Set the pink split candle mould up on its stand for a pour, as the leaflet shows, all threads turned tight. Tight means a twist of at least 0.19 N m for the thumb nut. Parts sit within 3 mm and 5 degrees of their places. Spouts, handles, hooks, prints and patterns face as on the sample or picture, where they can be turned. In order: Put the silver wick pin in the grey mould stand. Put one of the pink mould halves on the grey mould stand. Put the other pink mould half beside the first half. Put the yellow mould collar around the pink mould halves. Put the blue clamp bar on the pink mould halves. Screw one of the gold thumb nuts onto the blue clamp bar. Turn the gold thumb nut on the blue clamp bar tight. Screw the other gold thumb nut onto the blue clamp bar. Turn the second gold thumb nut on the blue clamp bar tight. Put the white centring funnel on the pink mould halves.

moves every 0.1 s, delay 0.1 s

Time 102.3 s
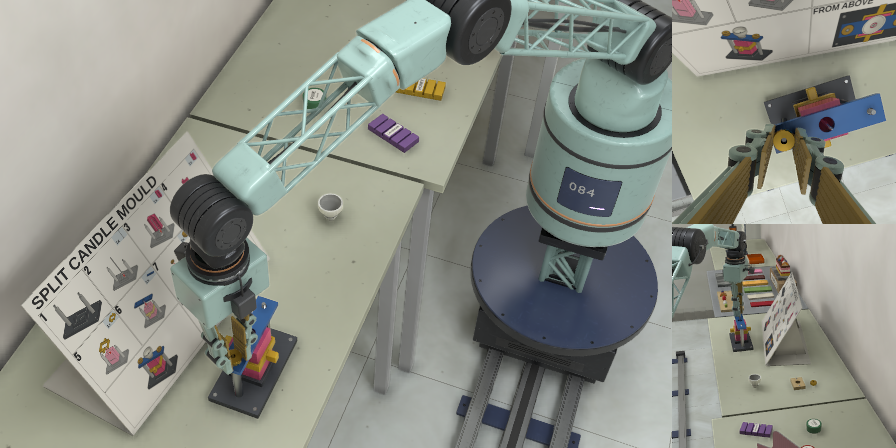C549 R456815459500600500584500554026e545704533

R501500500500540499500
R501500500500540499500
R501500500500539499500
R501500500500539499500
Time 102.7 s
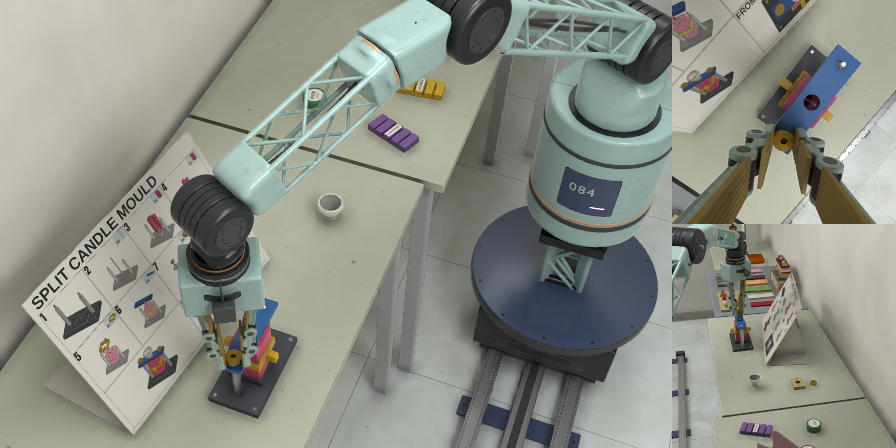C549 R456815459500600500600500497026e545704533

R501500500500540499500
R501500500500540499500
R501500500500537500510
R501500500500523499509
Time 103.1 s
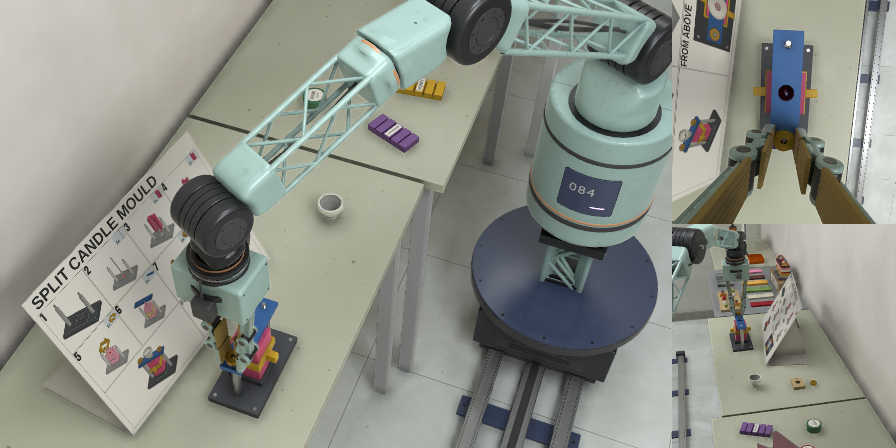C549 R457815459500600500581500442028e545704533

R500500500
hold
hold
hold
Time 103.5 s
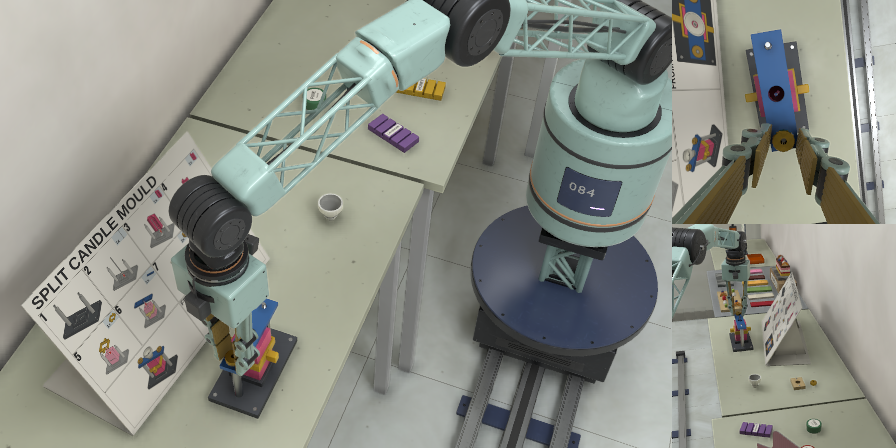C549 R457815459501600500577499436035e544705533

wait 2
R500500500500483500500
R500500500500466500500
R500500500500459500500
R500500500500459500500
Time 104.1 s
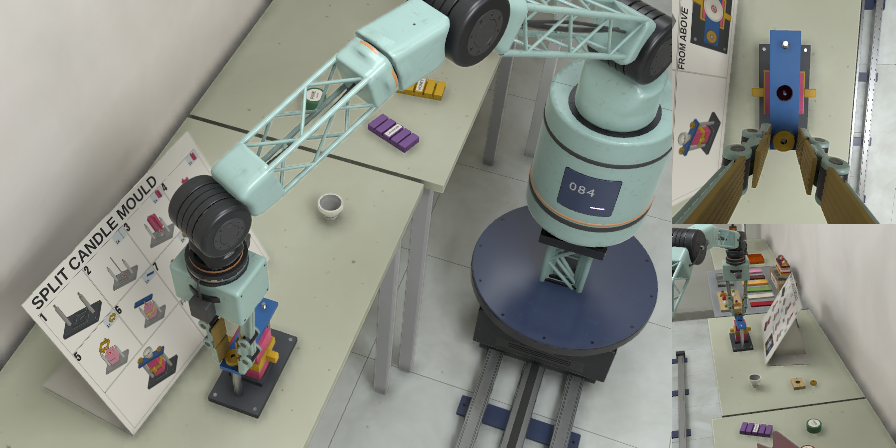C549 R457815459501600500596499473035e544705533

R500500500500460500500
R500500500499460500500
R500500500499459500500
R500499500500459500500
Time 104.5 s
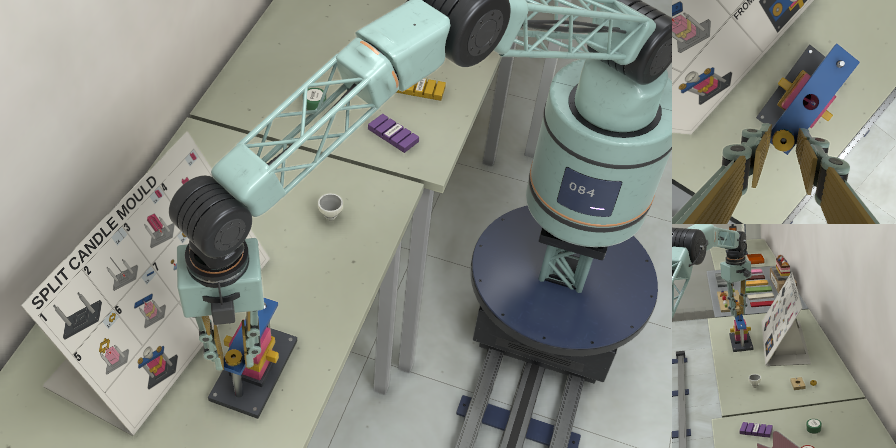C549 R457816459500600500597500526035e544704533

R500500499500460500500
R500500500500460500500
R500500500500460500500
R500500500500460500500
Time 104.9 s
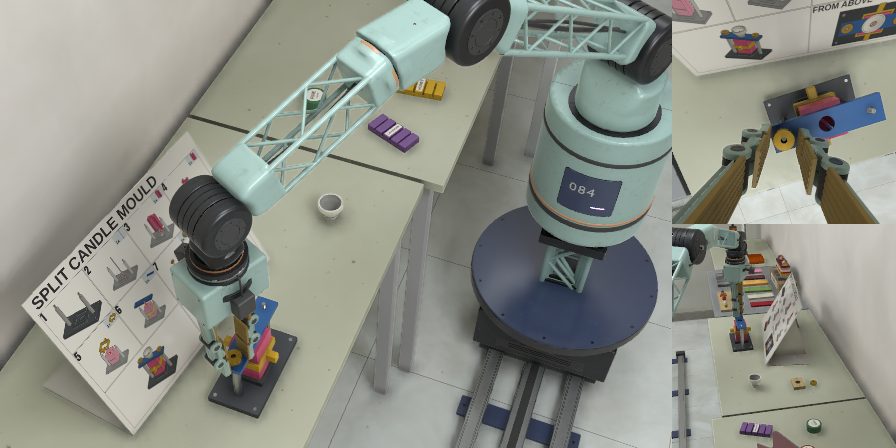C549 R457815459500600500557500582035e544705533

R500501500500460500500
R500500500500460500500
R500500500500459500500
R500500500500459500500
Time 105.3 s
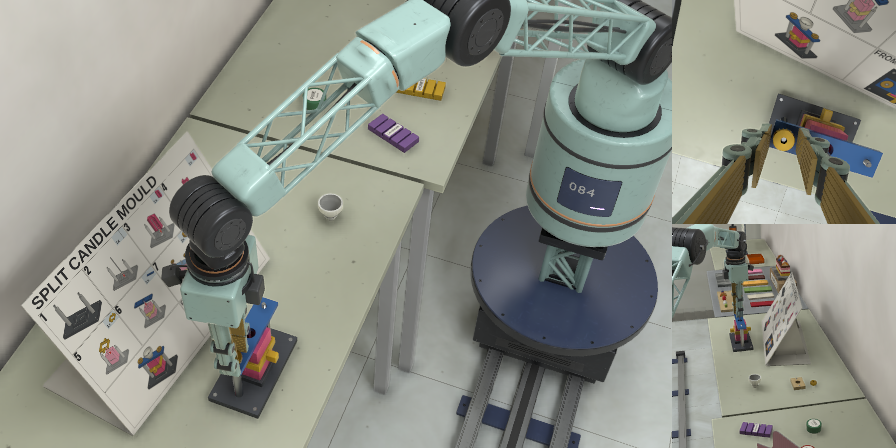C549 R456815459500600500507500600035e544705533

R500500500500460500500
R500500500500460500500
R500500500500460500500
R500500500500460500500
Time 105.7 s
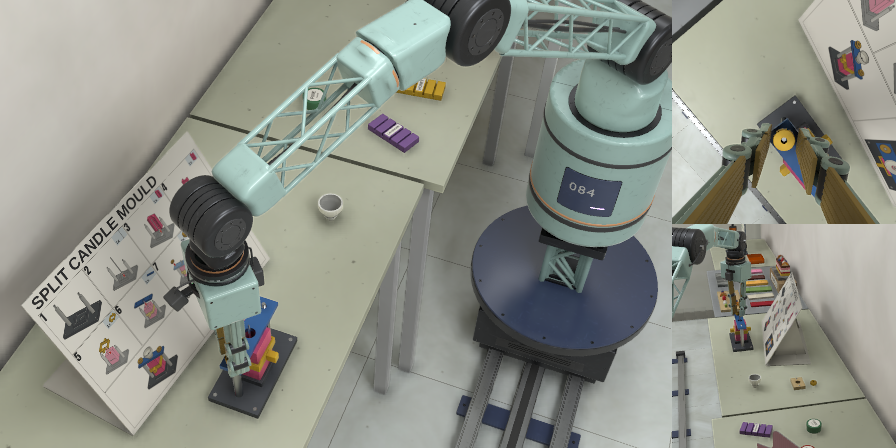C549 R456816459500600500448500585035e544705533

R500500500500460500500
R500500500500459500500
R500500500500459500500
R501500500500471500500
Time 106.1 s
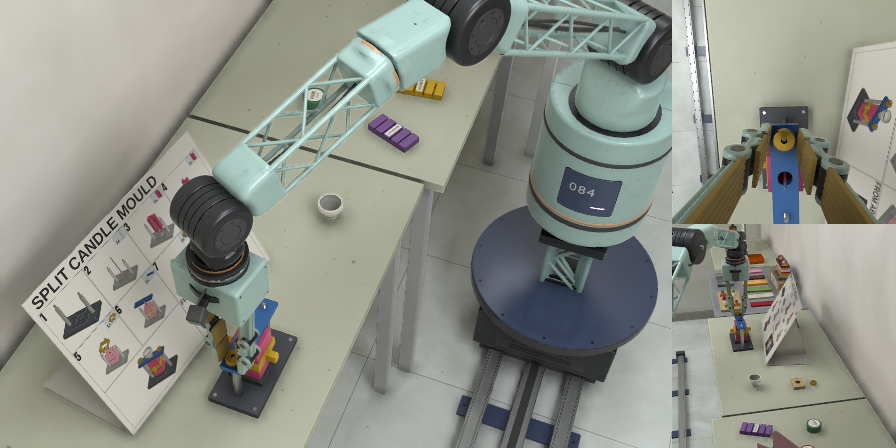C549 R456816459500600500408500539035e544705533

R500500500500487500500
R500500500
R500500500
R500500500500501500478
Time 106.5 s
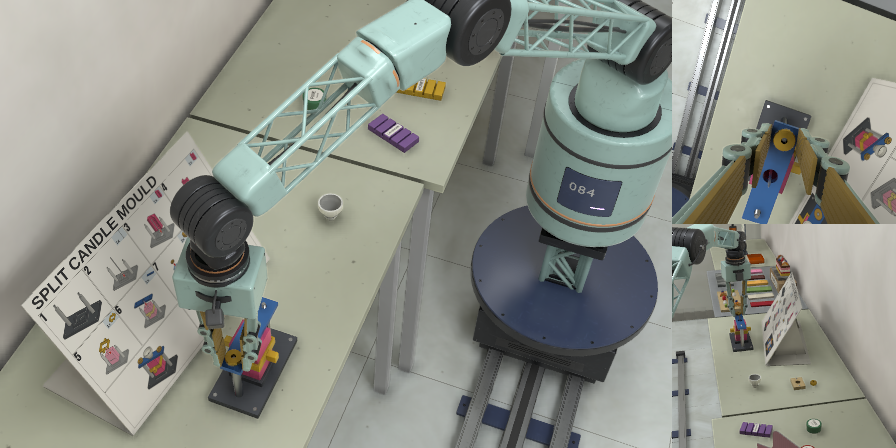C549 R457816459500600500402500520035e545704533

hold
R500500500
hold
hold
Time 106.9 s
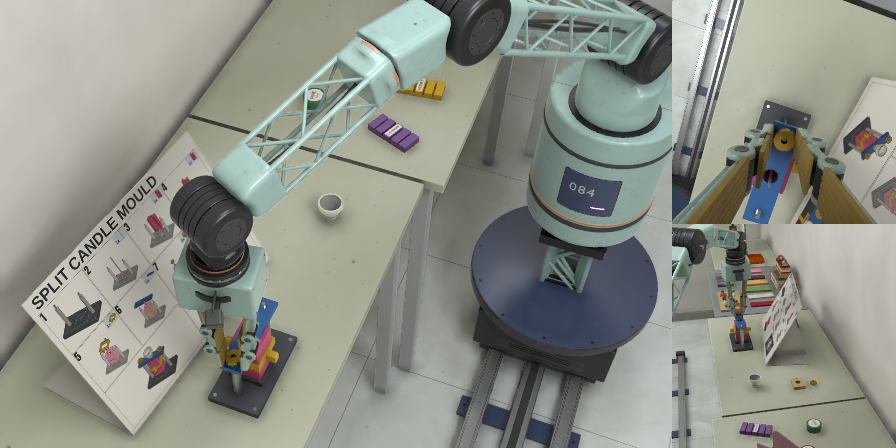C549 R456816459500600500402500521027e544705533

hold
hold
R501499500500511500500
R501499500500527500500
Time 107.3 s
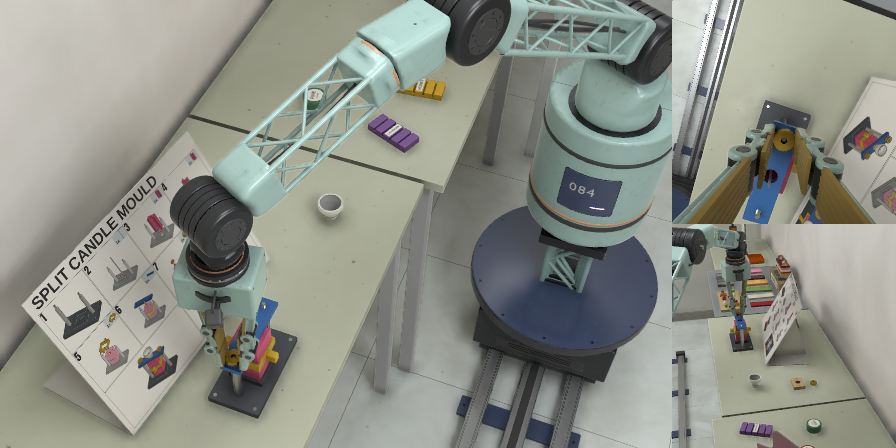C549 R456816459500600500403500523026e545705533

R501499500500538500500
R500499500500541500500
R500499500500541500500
R501499500500541500500
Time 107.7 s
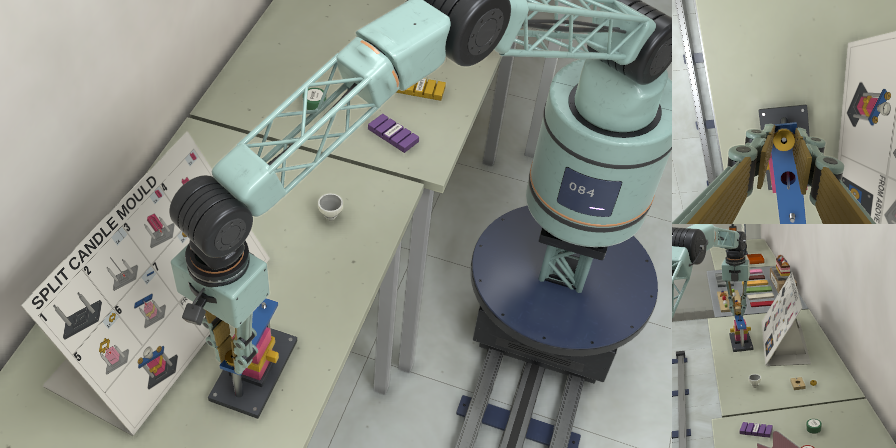C549 R456816459500600500429500570026e544705533

R500500500500500500500
hold
hold
hold
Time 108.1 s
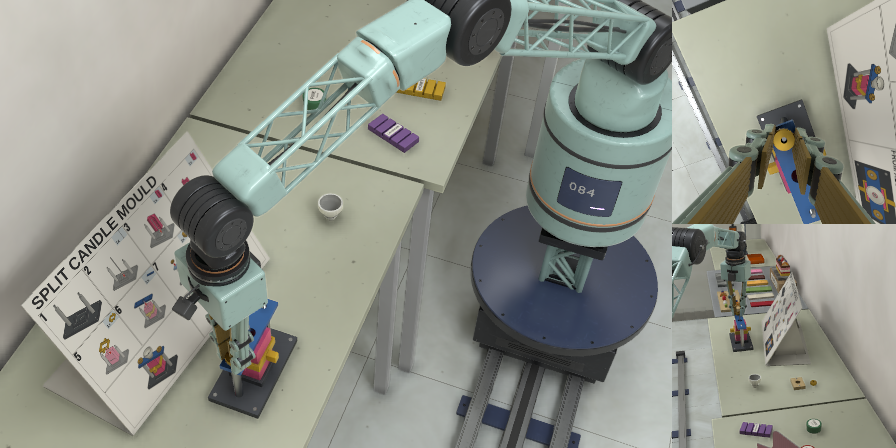C549 R457816459500600500435500576025e545704533

hold
R500500500500500500500
R500499500500507500500
R500499500500514500500
R500499500500517500500
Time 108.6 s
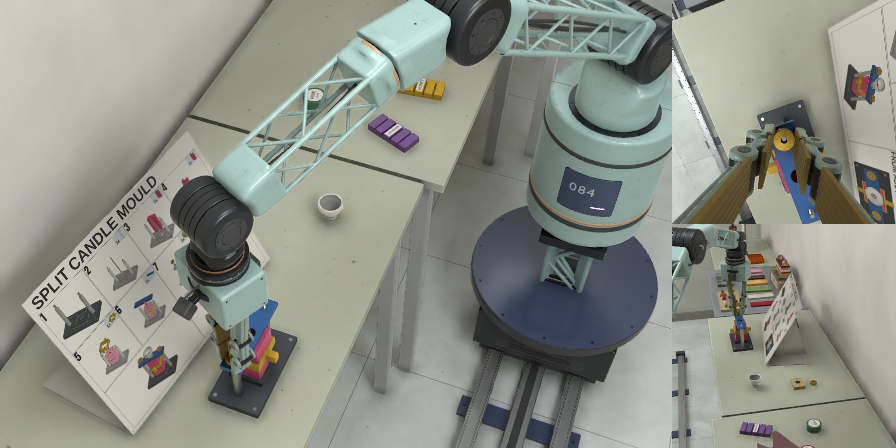C549 R457816459500600500440500580025e544705533

R500498500500517500500
R500498500500511500500
R500498500500505500500
hold
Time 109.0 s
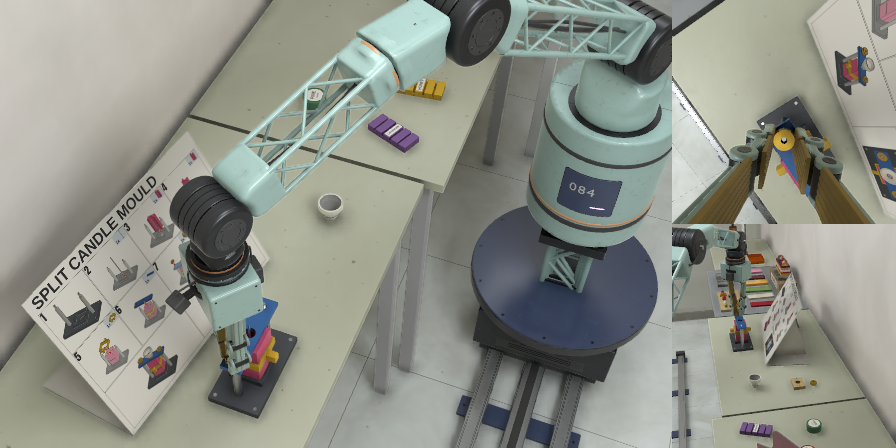C549 R457816459500600500455500589025e544705533

hold
R500498500500502500513
hold
hold
hold
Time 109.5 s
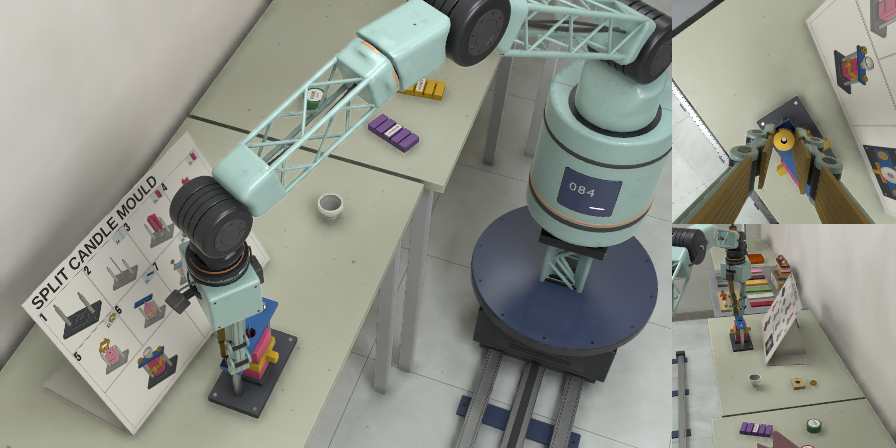C549 R456815459500600500455500589030e544705533

hold
hold
hold
hold
R500488501500499500500
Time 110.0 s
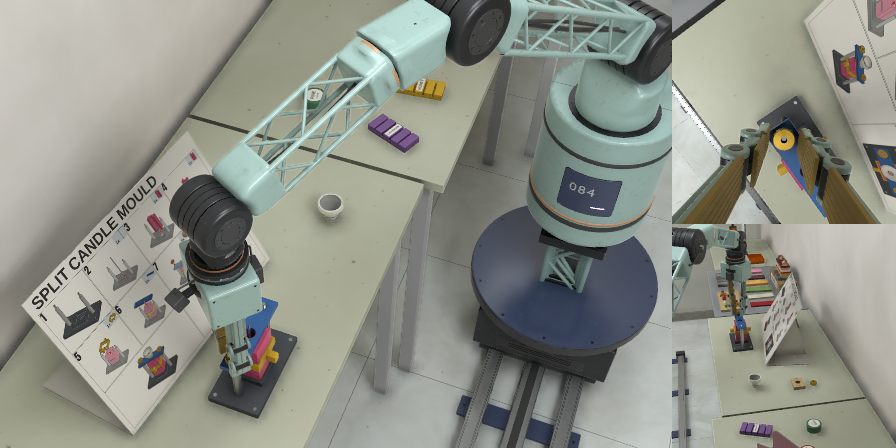C549 R457815459500600500456500590038e544705533

R502475504500497500510
R509473514500492500500
R515481524500485500500
R517490529500482500500
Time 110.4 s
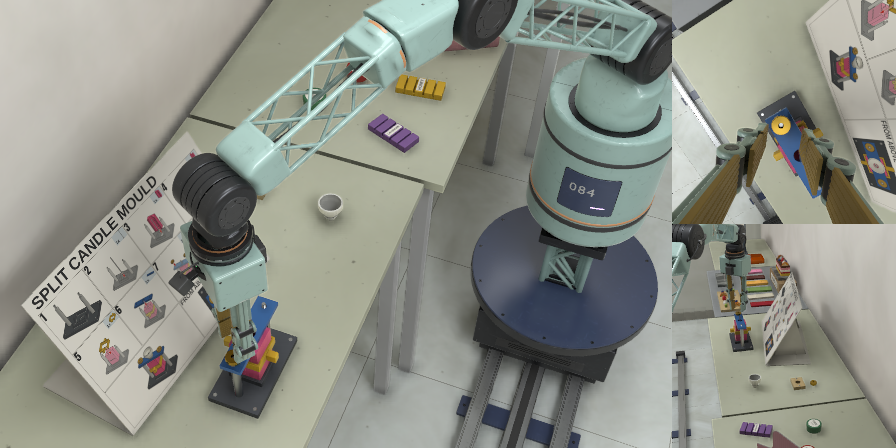C549 R460806464500600500445500584048e549694538

R517496530500482499500
R517503530501482499500
R517504530501481499500
R518505529501481499500
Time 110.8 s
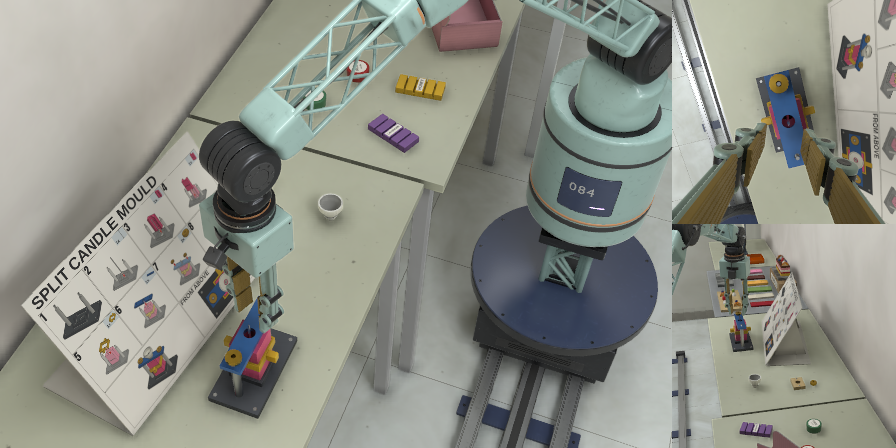C549 R469806479499600499422500562048e555681547

R518507530501482499500
R518507530501482499500
R516507530501481499500
R514508531501482499500
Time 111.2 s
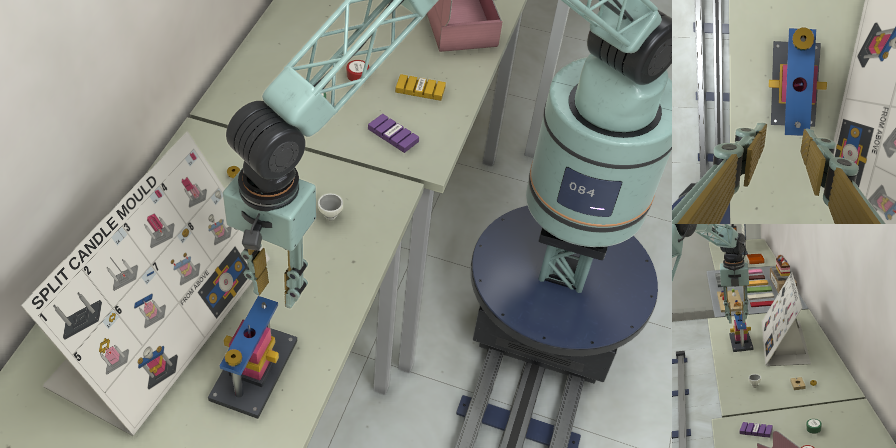C549 R475809490499600499409500540048e560672554

R512508531501482499500
R510508532501482499500
R508508533501482499500
R505508535501482500500
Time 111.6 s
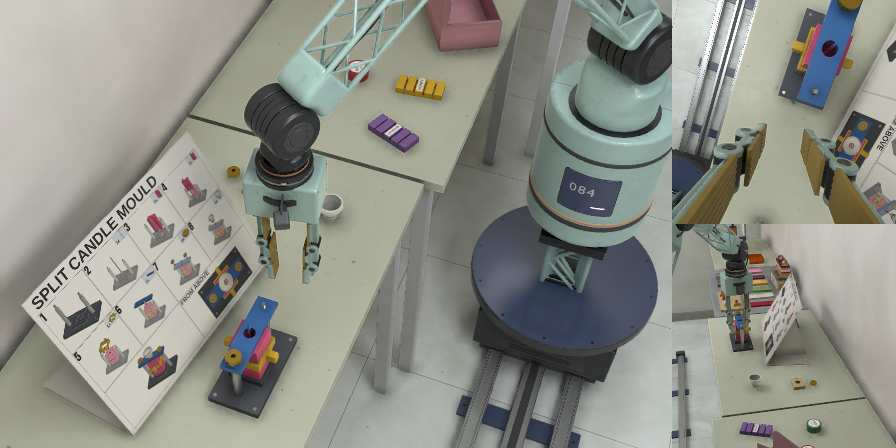C549 R480814506500600499401500510048e563666562

R502507535501481500500
R499508537501481499500
R495508538501482499500
R491508540501482500500
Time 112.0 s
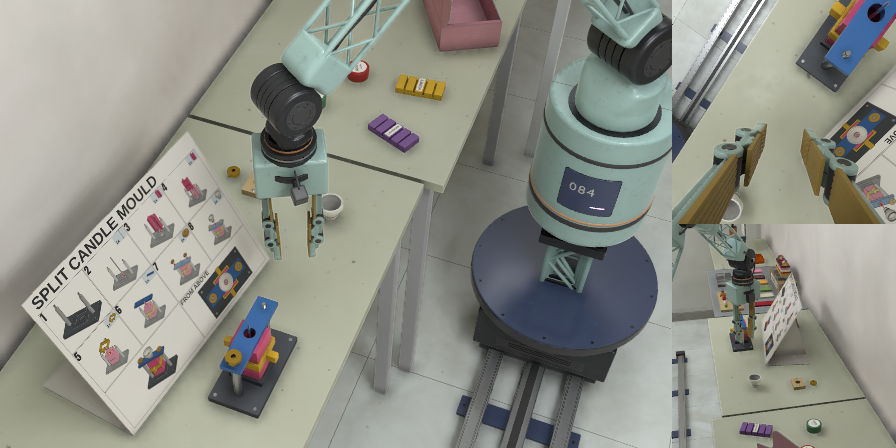C549 R480817520500600499401500485048e562663570

R488508541501482500500
R483509543501482500500
R480509545501481500500
R477508546501481500500
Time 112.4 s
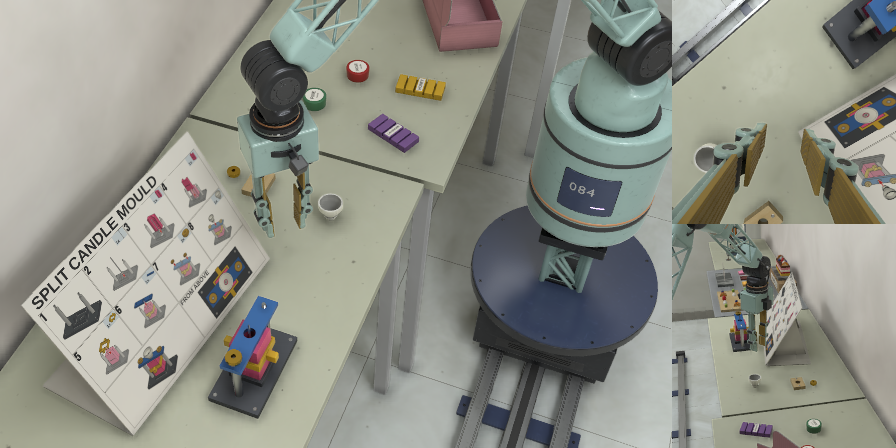C549 R472821542501600498411500454048e557663579

R476508546501482500500
R475508546501482501500
R476509546501482501500
R476509546502482501500
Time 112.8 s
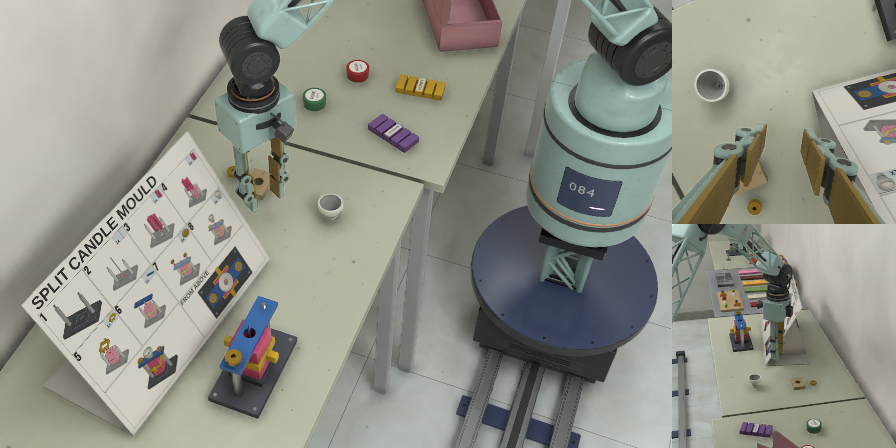C549 R461825562501600498427500431048e549666590

R475509546502482501500
R476508545501482501500
R476509544501482501500
R477512543501483501500
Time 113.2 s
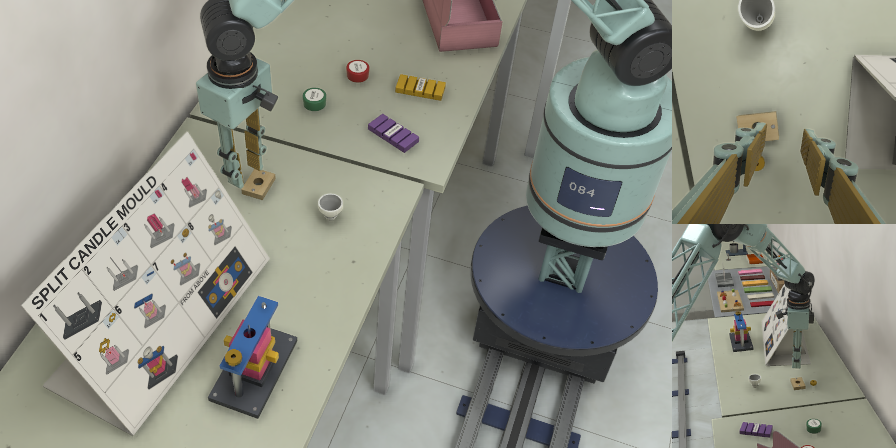C549 R451829582501600499449500414048e542670600

R479512540501484502500
R485515528501489502500
R491516515501494501500
R496511505
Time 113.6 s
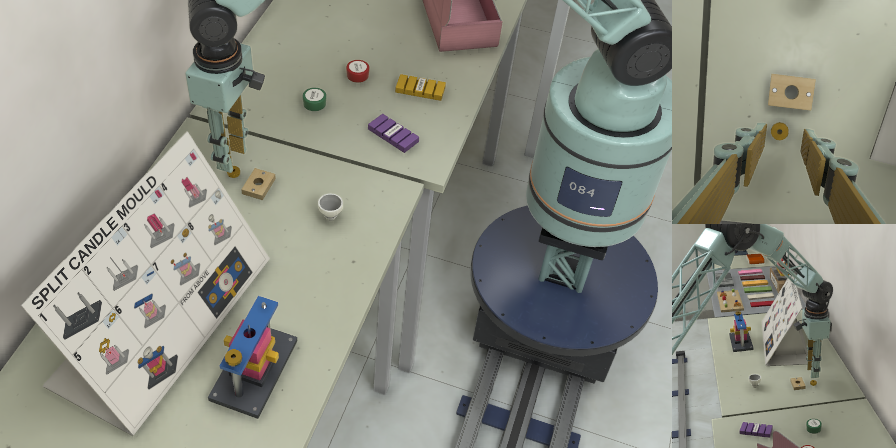C549 R445835593501600499462499408048e535675606

hold
R501500499
R500501500501500501500
hold
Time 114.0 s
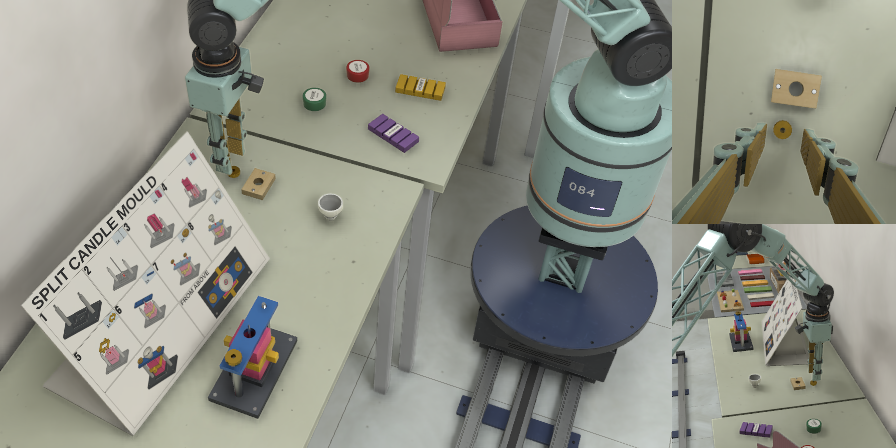C549 R445835593500600500462500408048e535675606

R500501500
R502509500
R503518500
R502521500
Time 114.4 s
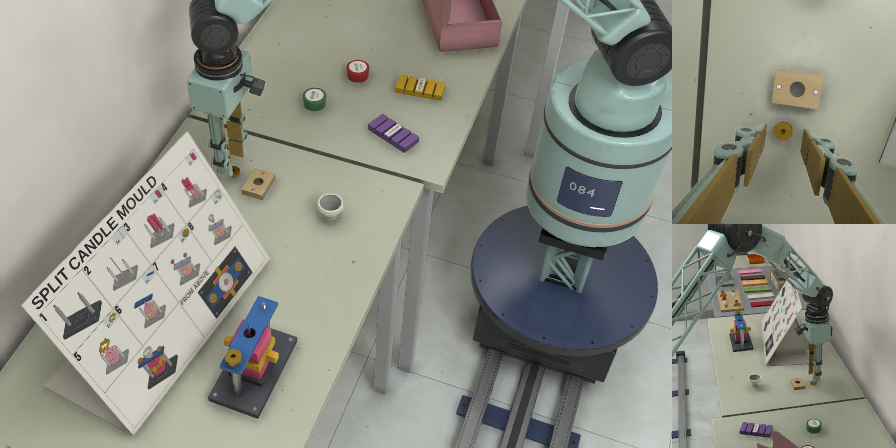C549 R446841593500600500462500408048e534677606

R501518501
R500510500
R500503500
hold
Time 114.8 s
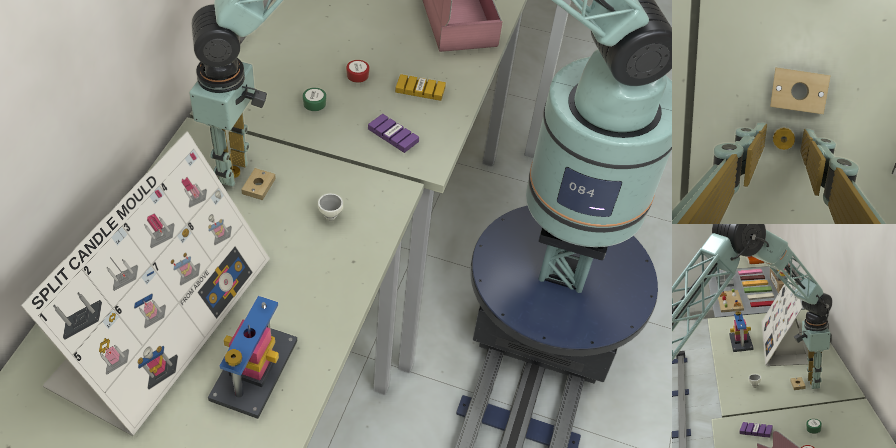C549 R446844593500600500462500408048e532679605

R500500500501500501468
hold
R500500500500500500500
hold
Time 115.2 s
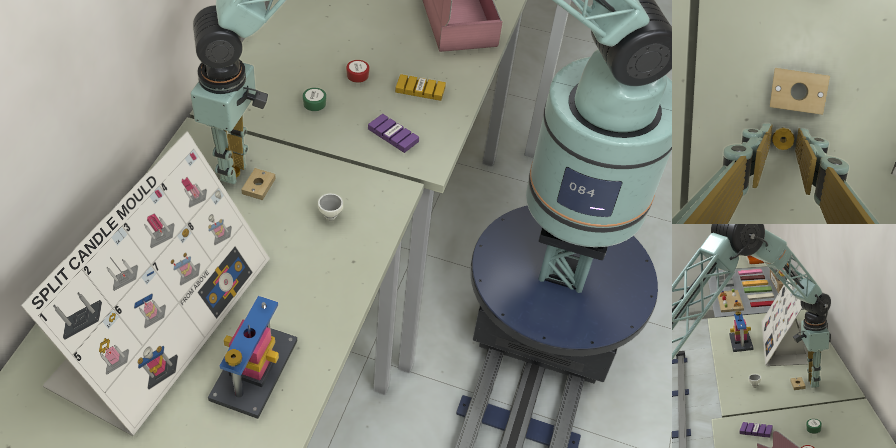C549 R446844593500600500462500408028e532679605

hold
hold
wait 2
R500487500
R501473498
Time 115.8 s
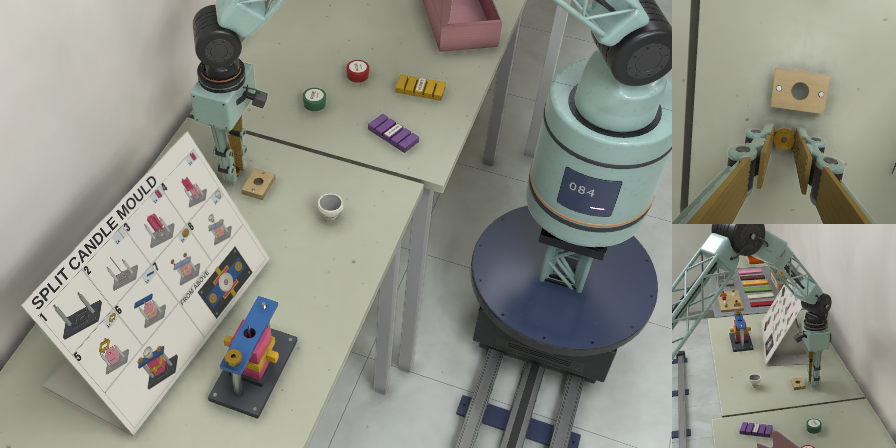C549 R446844593500600500462500408027e533678605

R505462489500498500500
R510461479500496499500
R516465468501494499500
R520473460500492499500
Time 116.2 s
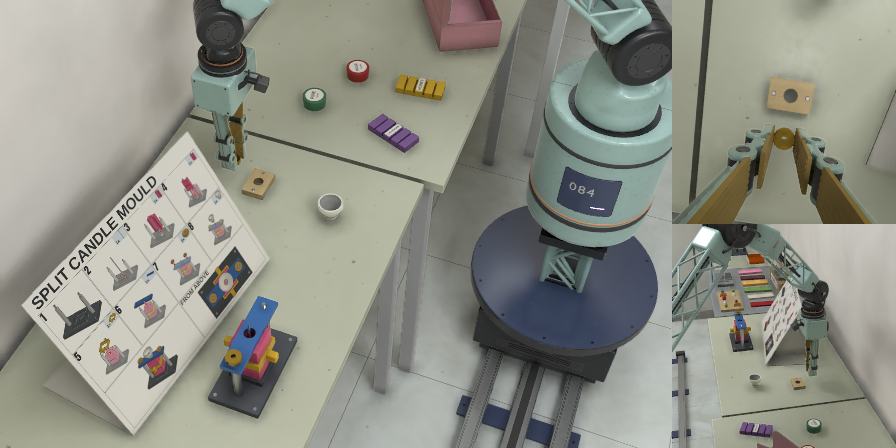C549 R450826584499600500467500406027e542669602

R521483456500491499500
R522488455500491499500
R523491453499491499500
R523492453499491499500
